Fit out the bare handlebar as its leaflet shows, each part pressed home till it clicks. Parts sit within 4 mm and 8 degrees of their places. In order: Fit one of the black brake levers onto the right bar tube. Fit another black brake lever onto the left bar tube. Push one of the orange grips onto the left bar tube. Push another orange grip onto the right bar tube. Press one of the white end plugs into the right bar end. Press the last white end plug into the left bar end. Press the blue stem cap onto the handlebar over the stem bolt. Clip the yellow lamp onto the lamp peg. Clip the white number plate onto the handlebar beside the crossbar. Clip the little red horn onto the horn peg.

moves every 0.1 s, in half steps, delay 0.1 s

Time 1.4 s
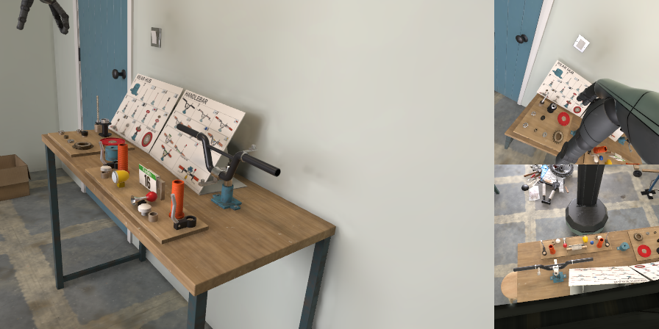C519 R312513608500600500582500557115t519487648i527625649m505626650r484626645e279520531

hold
B500500498
B500500494
B500500488
B500500481
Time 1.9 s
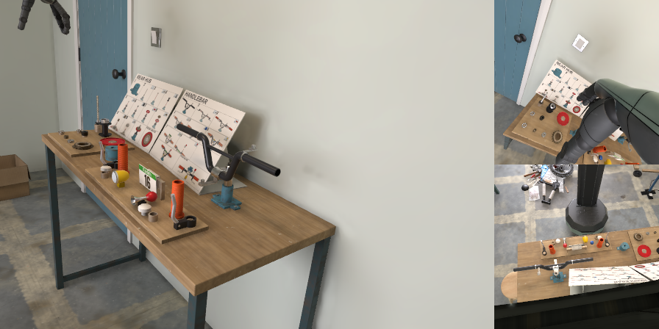C519 R314513607500600500583500556115t519487648i527625649m505626650r484626645e280520531

B500500475
R503500499 B500500470
B500500464
R503500499 B500500459
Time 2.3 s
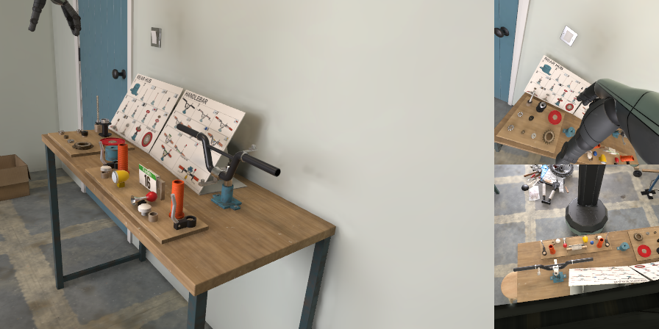C519 R325513602500600500586500550115t519487648i527625649m505626650r484626645e287520528

B500500455
B500500450
B500500446
B500500443
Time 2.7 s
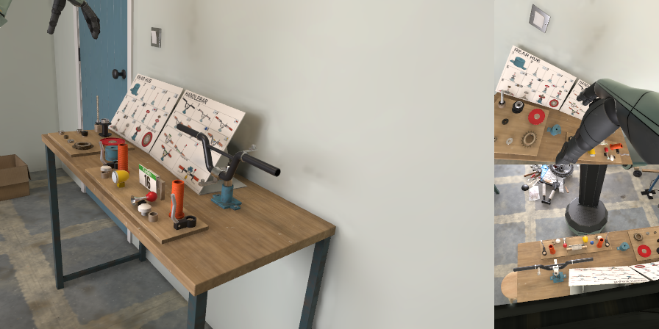C519 R347513590500600500593500538115t519487648i527625649m505626650r484626645e299520522

R501498498 B500500440
B500500437
B500500435
B500500433
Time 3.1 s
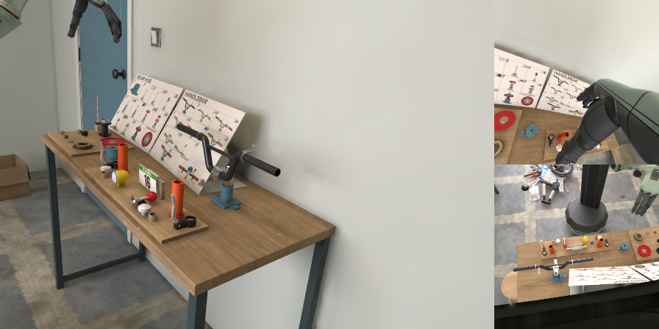C519 R376513566500600500598500518115t519487648i527625649m505626650r484626645e313520511

B500500432
B500500432
B500500432
B500500433
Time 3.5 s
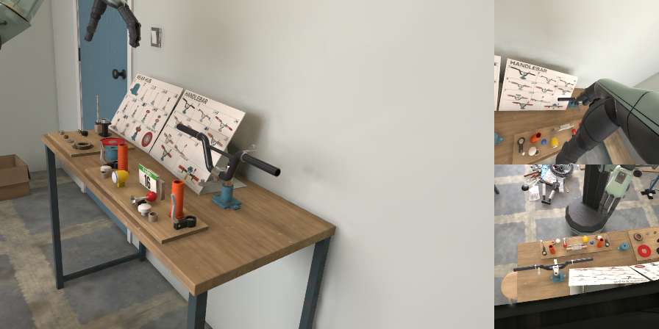C519 R400513536500600500600500497115t519487648i527625649m505626650r484626645e326520496

B500500434
B500500436
B500500438
B500500441
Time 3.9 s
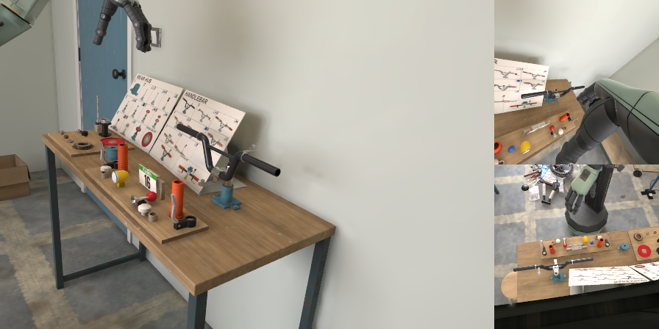C519 R414513508500600500598500479115t519487648i527625649m505626650r484626645e336520479

B500500445
B500500449
B500500453
B500500457
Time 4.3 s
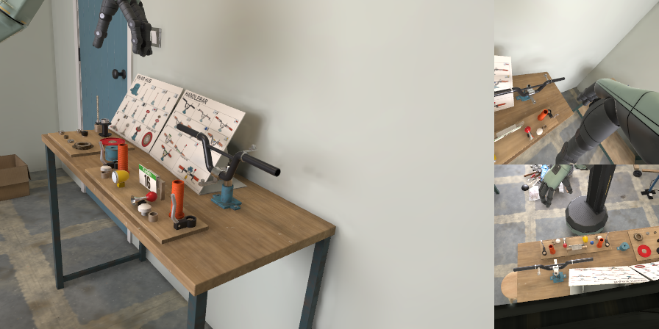C519 R424513475500600500592500461115t519487648i527625649m505626650r484626645e341520464

R499500502 B500500462
B500500468
B500500473
R499500502 B500500479
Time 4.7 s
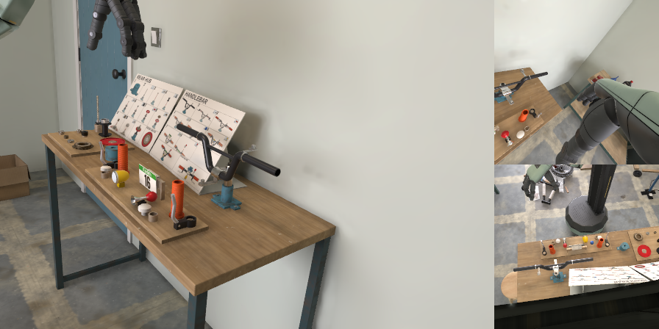C519 R427513455500600500587500451115t519487648i527625649m505626650r484626645e344520452

B500500485
R499500502 B500500491
hold
R499500502 B504500503
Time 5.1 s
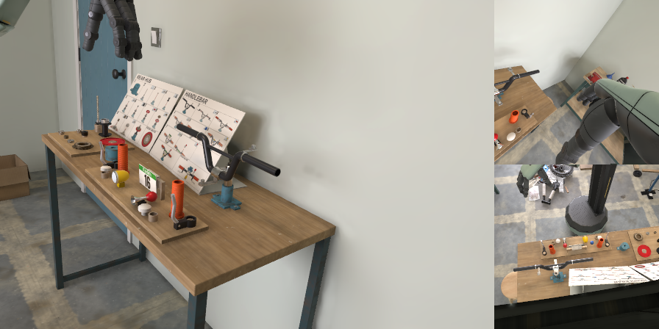C519 R427513448500600500585500447115t519487648i527625649m505626650r484626645e344520448

B511500510
B519500517
B526501523
B533501529
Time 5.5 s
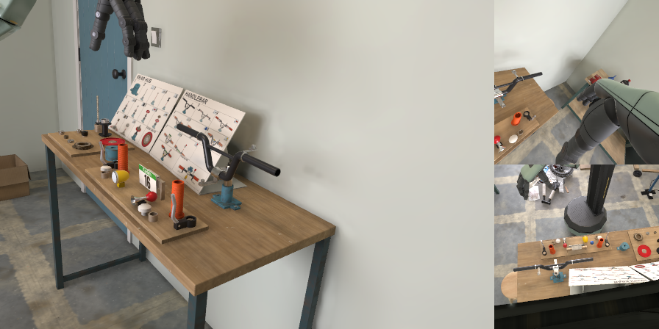C519 R432513452500600500587500450115t519487648i527625649m505626650r484626645e348520448

R502502501 B539501533
R501500503 B544501537
B549502542
B554502546
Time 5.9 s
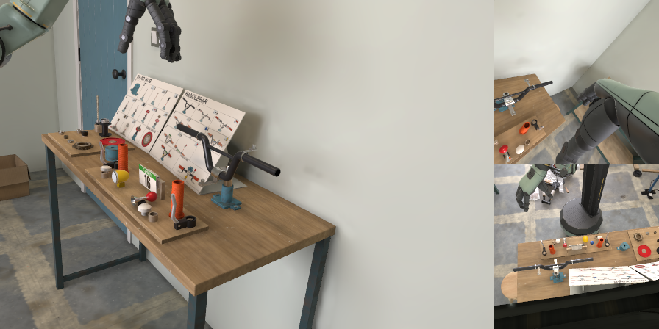C519 R445513463500600500592500460115t519487648i527625649m505626650r484626645e361520450

B557503548
B559503551
B561503551
B562503552
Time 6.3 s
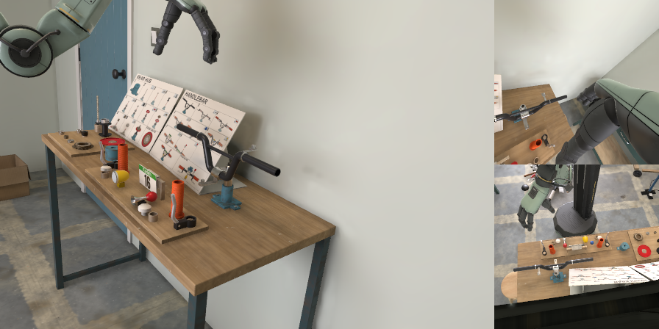C519 R463513481500600500597500474115t519487648i527625649m505626650r484626645e380520455

R499500502 B562503553
B561503552
B559503550
B556503547
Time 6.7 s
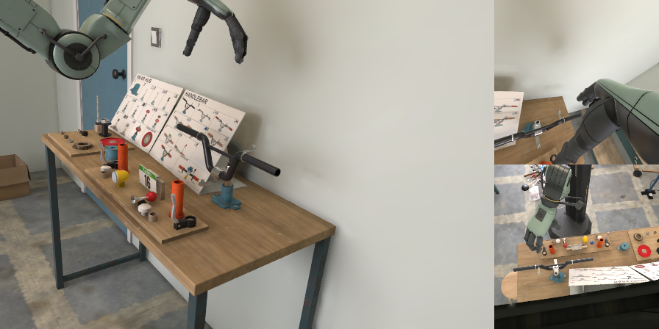C519 R476513500500600500599500489115t519487648i527625649m505626650r484626645e401520464

B553502544
R498498499 B548502540
B543502537
B537502531
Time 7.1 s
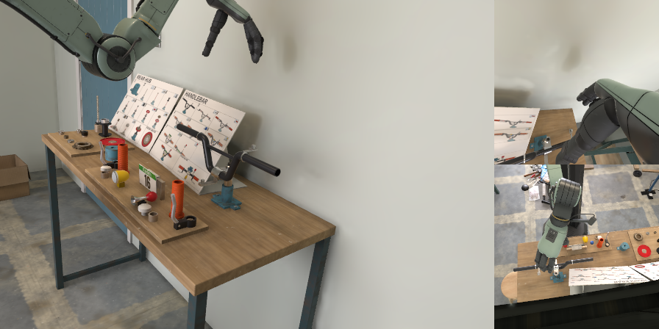C519 R487513523500600500600500504115t519487648i527625649m505626650r484626645e417520474

B531501525
R496498499 B524501519
R497498497 B517501514
R500498496 B509501508
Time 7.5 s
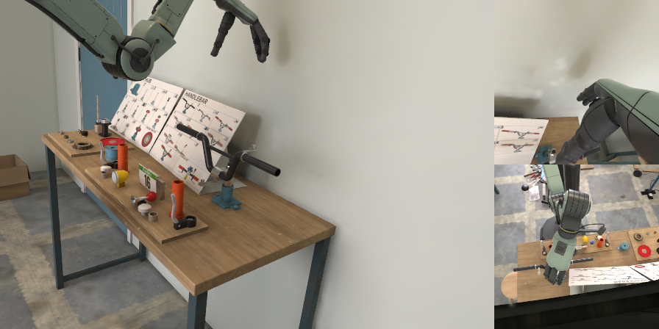C519 R492513534500600500599500512115t519487648i527625649m505626650r484626645e426520481

hold
R496498499
hold
hold
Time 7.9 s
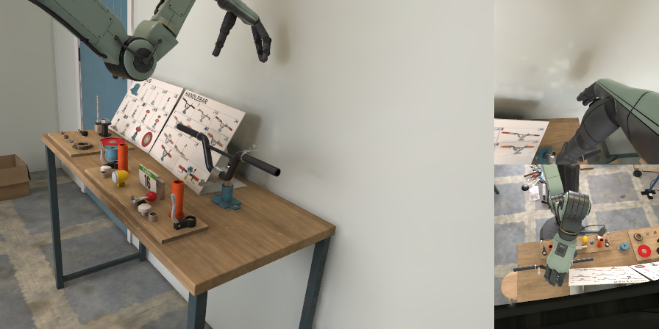C519 R492513535500600500599500512115t519487648i527625649m505626650r484626645e428520482

hold
hold
hold
hold
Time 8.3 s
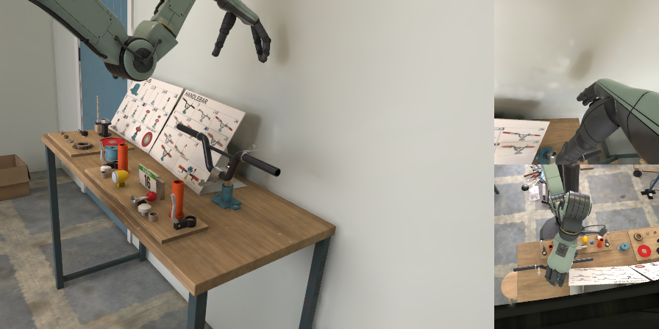C519 R492513535500600500599500513115t519487648i527625649m505626650r484626645e427520482

B500500500
Ri498500500m500485500r500494501
Ri495500500m500453488r500468498
Ri494500499m502434460r501430472
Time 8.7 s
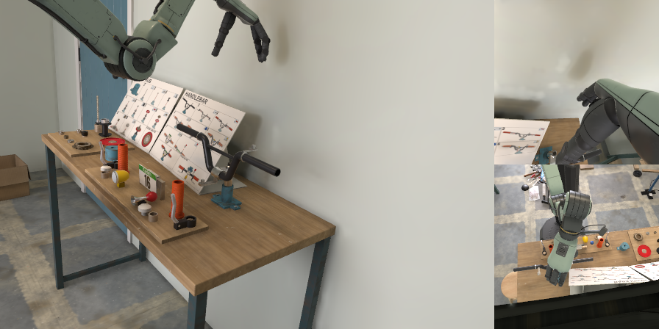C519 R492513535500600500599500513114t519487648i526625649m505615650r484621646e427520482

Ri495500499m503449444r503433442
Rm503477456r507465443
Rm501495480r503492467
Rm500499494r499500489
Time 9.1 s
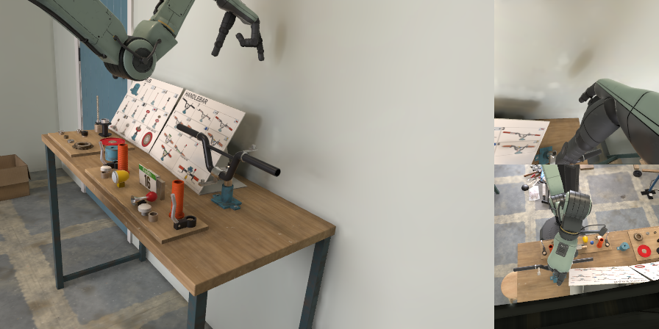C519 R492513535500600500599500512083t520487647i520625648m508553593r487549587e427520482

Rr500500495
hold
Ri500498501
R474512507494496498500t500504501i499489502
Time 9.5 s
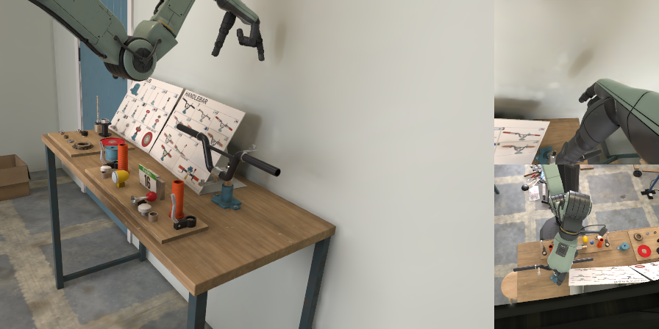C519 R492513535500600500599500513083t520487647i520625648m508552590r487549580e427520482

R435534518484492492500t500507501i499486502
R410546528478490490500t500509501i500486501
R403550529476488489500t500510500i500489500
R406550528476488489500t500510500i500497500
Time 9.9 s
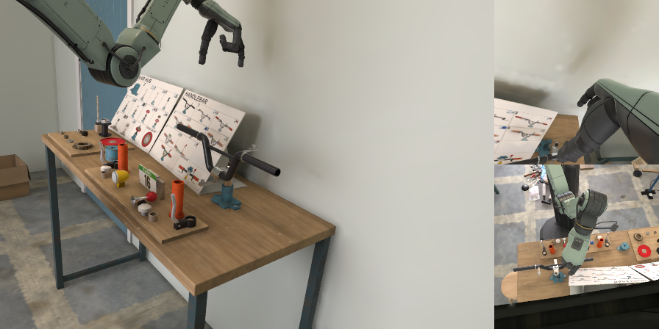C519 R478521539506599488598496519066t520496649i519609650m508552590r487549580e418525484

R408550527476488491500t500510500i500497500
R408550527476488491500t500504500i501495500
R408550529476488491500t500517500i501480499m500500497r500500497
R405550530476488491500t500502500i500500499m500500501r499500500
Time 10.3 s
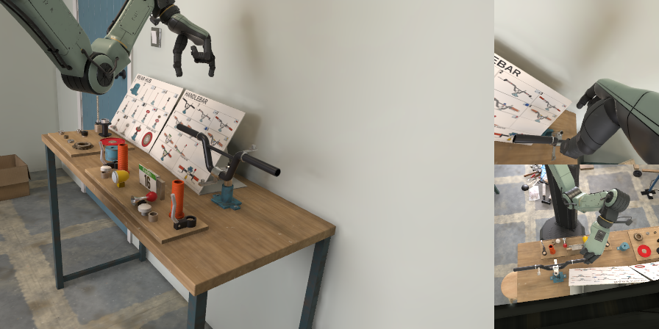C519 R460530544515595473596493528053t520506649i520604650m508552590r487549580e401532484

R405550530476488489500t500506500i500499500m500500501
R406550526478486490500t500495500i500510500r500500501
R407550525478486491500
R406550526478488491500
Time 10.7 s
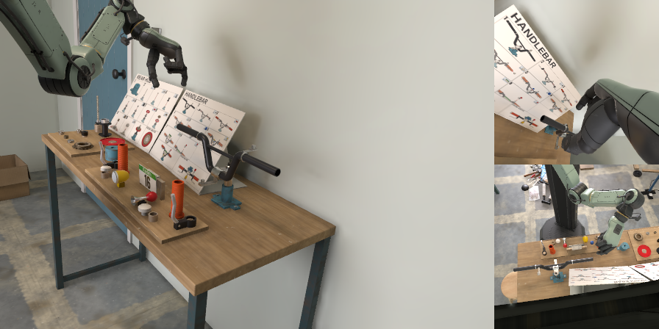C519 R439541549526587459592491538045t520512649i520599650m508552590r486549580e387535484

R406550526478488491500
R407550525478486491500
R407550525478488491500
R405550524479488492500
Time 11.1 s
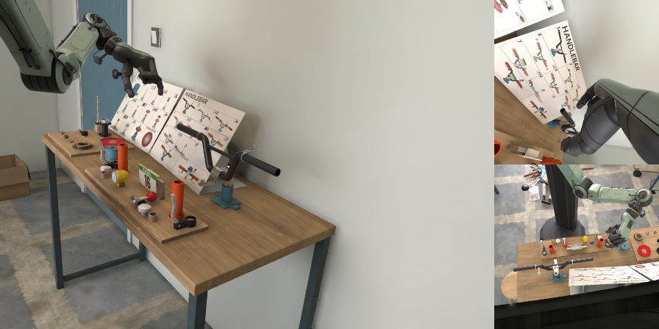C519 R416553555539574446586492550050t520509649i520603650m508552590r487549579e376534486

R406550522479486494500
R413548520481486495500
R426540519484488496500
R433536519486488497500
